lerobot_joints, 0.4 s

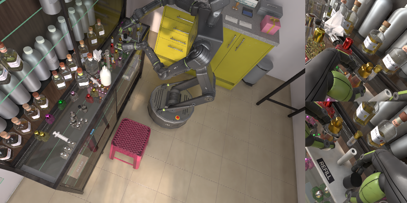R joints 79 38 -99 81 60 -40 38, 603 -166 36, 0 0 -100, 94 35 1, 40, tips 15 19 124, 24 74 125, 7 74 125, -10 40 66, -21 39 60. L joints 30 -1 -50 75 -38 -54 141, 618 -53 47, 70 -58 -42, -64 -77 1, 27, tips 15 -25 124, 23 -66 126, 6 -69 125, -10 -43 56, -22 -42 50. Torso joints 437. Base. Camera 313 1059 1142, -5 -50 -86, -97 -18 16
{"right_j1.pos": 78.6, "right_j2.pos": 38.1, "right_j3.pos": -99.0, "right_j4.pos": 81.3, "right_j5.pos": 60.5, "right_j6.pos": -40.2, "right_j7.pos": 37.5, "right_grip.pos": 42, "right_thumb_x.pos": 15.0, "right_thumb_y.pos": 18.7, "right_thumb_z.pos": 124.5, "right_index_x.pos": 24.1, "right_index_y.pos": 73.9, "right_index_z.pos": 125.0, "right_middle_x.pos": 6.6, "right_middle_y.pos": 74.0, "right_middle_z.pos": 125.0, "right_ring_x.pos": -9.6, "right_ring_y.pos": 40.4, "right_ring_z.pos": 66.4, "right_little_x.pos": -21.1, "right_little_y.pos": 38.6, "right_little_z.pos": 59.8, "left_j1.pos": 29.8, "left_j2.pos": -0.8, "left_j3.pos": -49.9, "left_j4.pos": 75.5, "left_j5.pos": -38.4, "left_j6.pos": -54.0, "left_j7.pos": 141.5, "left_grip.pos": 29, "left_thumb_x.pos": 14.6, "left_thumb_y.pos": -25.3, "left_thumb_z.pos": 123.9, "left_index_x.pos": 22.8, "left_index_y.pos": -66.5, "left_index_z.pos": 125.6, "left_middle_x.pos": 5.6, "left_middle_y.pos": -68.8, "left_middle_z.pos": 124.8, "left_ring_x.pos": -10.0, "left_ring_y.pos": -42.9, "left_ring_z.pos": 55.5, "left_little_x.pos": -21.9, "left_little_y.pos": -42.2, "left_little_z.pos": 50.4, "t1.pos": 437.1, "forward.pos": 0.0, "left.pos": 0.0, "turn_left.pos": 0.0}

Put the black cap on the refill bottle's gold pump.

{"right_j1.pos": 78.6, "right_j2.pos": 38.1, "right_j3.pos": -99.0, "right_j4.pos": 81.3, "right_j5.pos": 60.5, "right_j6.pos": -40.2, "right_j7.pos": 37.5, "right_grip.pos": 30, "right_thumb_x.pos": 15.1, "right_thumb_y.pos": 25.0, "right_thumb_z.pos": 124.5, "right_index_x.pos": 24.0, "right_index_y.pos": 68.0, "right_index_z.pos": 125.0, "right_middle_x.pos": 6.6, "right_middle_y.pos": 67.1, "right_middle_z.pos": 125.1, "right_ring_x.pos": -10.0, "right_ring_y.pos": 39.9, "right_ring_z.pos": 65.8, "right_little_x.pos": -21.2, "right_little_y.pos": 39.0, "right_little_z.pos": 59.1, "left_j1.pos": 29.8, "left_j2.pos": -0.8, "left_j3.pos": -49.9, "left_j4.pos": 75.4, "left_j5.pos": -38.4, "left_j6.pos": -54.0, "left_j7.pos": 141.5, "left_grip.pos": 13, "left_thumb_x.pos": 16.8, "left_thumb_y.pos": -54.3, "left_thumb_z.pos": 113.9, "left_index_x.pos": 21.2, "left_index_y.pos": -50.7, "left_index_z.pos": 120.6, "left_middle_x.pos": 5.4, "left_middle_y.pos": -52.9, "left_middle_z.pos": 118.5, "left_ring_x.pos": -10.3, "left_ring_y.pos": -42.3, "left_ring_z.pos": 55.8, "left_little_x.pos": -21.6, "left_little_y.pos": -42.2, "left_little_z.pos": 50.3, "t1.pos": 437.1, "forward.pos": -0.2, "left.pos": 0.1, "turn_left.pos": 0.0}
